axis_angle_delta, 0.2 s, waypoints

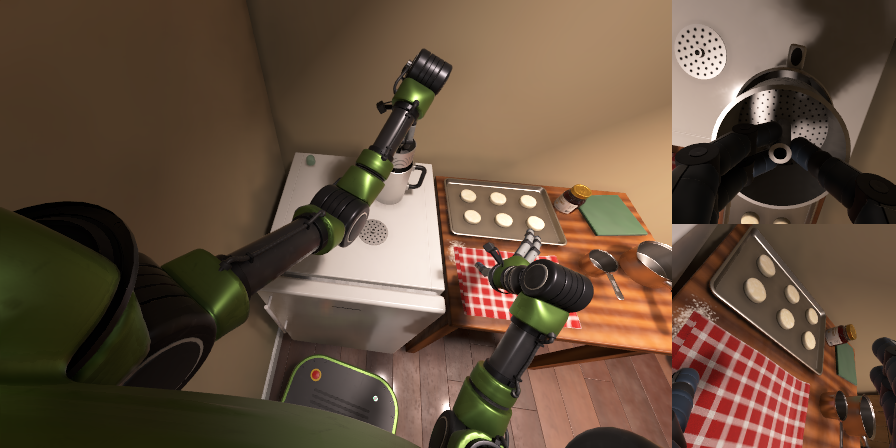R 542 -291 968, 84 -19 -51, 36 -51 78, 126, tips 0 -75 146, 12 74 147, -12 74 147. L 748 46 1070, -3 0 -100, 95 30 -3, 5, tips 0 12 145, 12 -10 147, -12 -11 146. Base. Camera 101 22 1577, 52 18 -83, 32 -95 0

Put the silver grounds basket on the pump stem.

right position: 0.0 0.0 0.0; rotation: -0.49 -0.87 0.00 0.1; index: 0.0 0.0 0.0; middle: 0.0 0.0 0.0
left position: 0.0 0.0 -0.7; rotation: 0.93 0.37 0.01 0.7; gripper: 0.0; thumb: 0.0 -0.5 -0.2; index: 0.0 0.5 -0.2; middle: 0.0 0.4 -0.2
base: 0.0 0.0 0.0
